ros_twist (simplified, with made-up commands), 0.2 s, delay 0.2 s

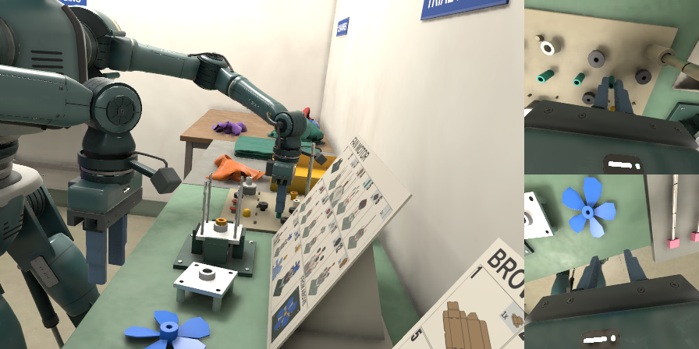R 361 -300 125, 1 1 -100, 1 -100 -1, 43. L 534 277 39, 0 0 -100, -1 -100 0, 12. Base. Camera 613 -819 421, -12 96 -27, 98 15 11

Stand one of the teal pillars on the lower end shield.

right_twist: {linear: {x: 0.000, y: 0.000, z: 0.000}, angular: {x: 0.00, y: 0.00, z: 0.00}}
right_gripper: {position: 0.043}
left_twist: {linear: {x: -0.003, y: -0.016, z: 0.123}, angular: {x: 0.00, y: 0.00, z: 0.00}}
left_gripper: {position: 0.000}
cmd_vel: {linear: {x: 0.000, y: 0.000}, angular: {z: 0.00}}
